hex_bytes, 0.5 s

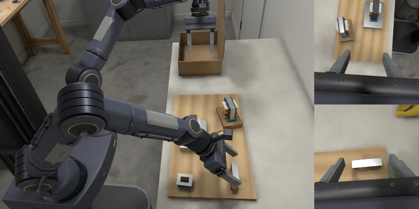R 162 752 497, 66 75 -7, -11 0 -99, 95. L 104 584 915, -4 88 -47, -100 0 10, 68. Camera 850, -7 68 73, 99 11 0

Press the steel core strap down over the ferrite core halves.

7528008EA8037F47F12D0800800800800800800611
